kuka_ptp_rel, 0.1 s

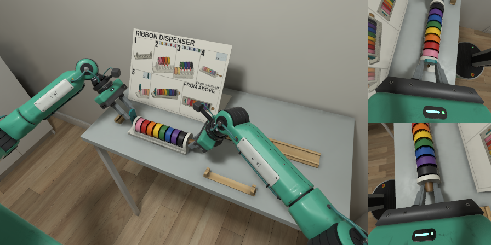R joints 59 30 -67 95 -95 66 -36, 597 -8 42, 1 62 -79, 100 0 1, 21. L joints 44 47 -34 97 -88 89 -55, 596 254 90, 0 -59 -80, -100 0 0, 29. Torso joints 631. Base. Camera 150 -261 695, 58 37 -73, 45 -89 -9

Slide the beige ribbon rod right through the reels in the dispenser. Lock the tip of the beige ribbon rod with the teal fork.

R: GRIP(10.3)
L: PTP_REL {A1 -0.17, A2 -0.06, A3 -0.09, A4 -0.02, A5 -0.14, A6 -0.20, A7 -0.10}
L: GRIP(20.3)
